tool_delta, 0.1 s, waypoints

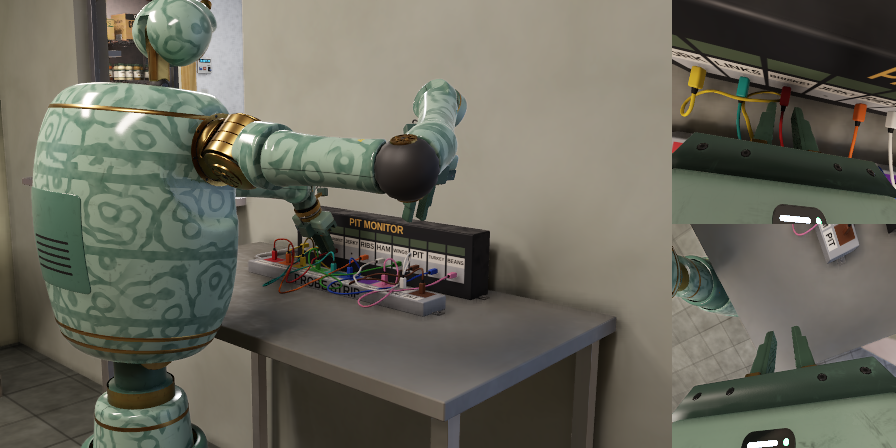R 146 228 1381, -17 96 24, 83 0 56, 23. L -24 426 1992, 36 86 37, 72 0 -69, 23. Base. Camera 1311, 0 18 98, 100 0 0

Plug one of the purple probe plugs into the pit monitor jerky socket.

R501501500500500498500 L509500479500500500500 B500500500
